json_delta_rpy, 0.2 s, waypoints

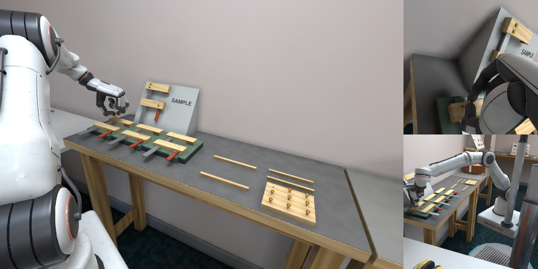R 431 577 54, 9 -4 -100, 95 -31 9, 0, tips 25 54 154, 27 79 157, 9 64 89, -15 61 79, -31 59 72. Base. Camera 95 -330 392, 65 63 -42, 72 -69 6

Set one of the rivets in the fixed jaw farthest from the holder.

{"arm": {"position": {"x": 1.1, "y": 4.5, "z": -0.2}, "rotation": {"roll": 0.6, "pitch": -0.1, "yaw": 0.3}, "thumb": {"thumb_x": 2.3, "thumb_y": 7.9, "thumb_z": -3.1}, "index": {"index_x": 1.1, "index_y": -7.7, "index_z": -3.8}, "middle": {"middle_x": 0.0, "middle_y": -0.1, "middle_z": 0.2}, "ring": {"ring_x": 0.0, "ring_y": 0.2, "ring_z": -0.4}, "little": {"little_x": 0.8, "little_y": -0.3, "little_z": 0.6}}}
